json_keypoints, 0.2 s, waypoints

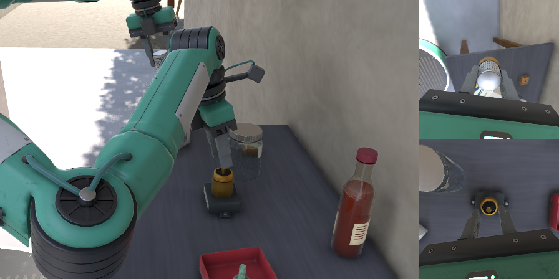R 592 -159 106, 26 2 -97, 16 -99 2, 35. L 519 224 180, 26 0 -97, 92 -29 25, 38. Base. Camera 414 -867 495, 19 88 -44, 98 -19 4
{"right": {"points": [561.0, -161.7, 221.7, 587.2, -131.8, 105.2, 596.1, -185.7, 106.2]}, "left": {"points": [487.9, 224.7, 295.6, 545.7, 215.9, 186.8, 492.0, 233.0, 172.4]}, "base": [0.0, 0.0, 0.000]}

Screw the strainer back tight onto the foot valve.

{"right": {"points": [533.9, -203.7, 265.3, 565.0, -176.5, 149.1, 566.9, -234.1, 150.4]}, "left": {"points": [512.9, 134.7, 314.3, 560.4, 130.9, 201.6, 514.1, 141.1, 192.1]}, "base": [-0.2, 0.3, 0.000]}
